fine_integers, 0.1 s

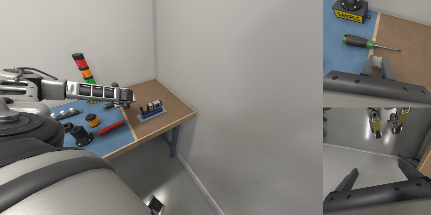R 236 -154 327, 0 0 -100, 0 100 0, 110. L 393 534 42, 29 65 -71, 91 -41 -1, 23. Base. Head 35 42. Camera 109 48 469, 61 43 -67, 57 -82 0
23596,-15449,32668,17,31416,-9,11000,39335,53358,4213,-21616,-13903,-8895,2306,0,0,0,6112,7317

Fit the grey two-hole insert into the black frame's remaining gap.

23581,-15456,32674,18,31414,-6,11000,39467,53131,5713,-22072,-13393,-9085,1703,-2,-1,-4,6112,7317
